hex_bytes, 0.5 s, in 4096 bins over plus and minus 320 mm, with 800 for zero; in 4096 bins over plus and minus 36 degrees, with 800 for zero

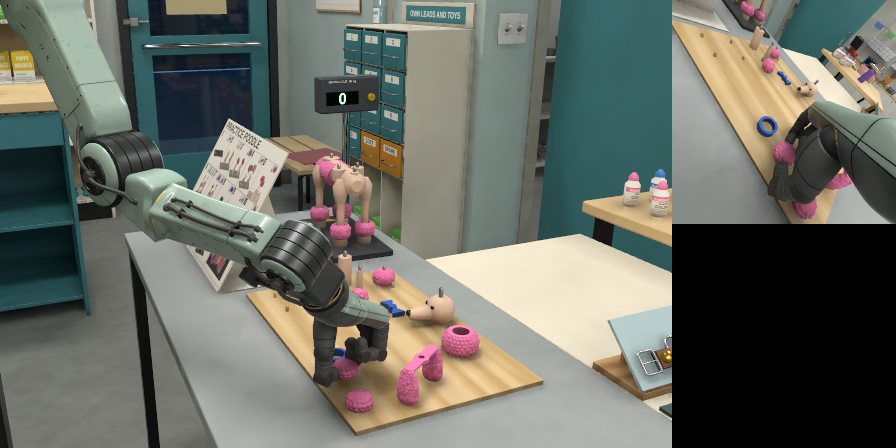R 16 531 890, 0 100 0, 64 0 77, 19, tips 22 29 128, 23 82 130, 8 53 84, -13 49 74. Camera 1327, 0 32 95, 100 0 0

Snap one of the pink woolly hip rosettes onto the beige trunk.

96A9F369D809801618DFF8008008008077FC8008008077E780080C7E4
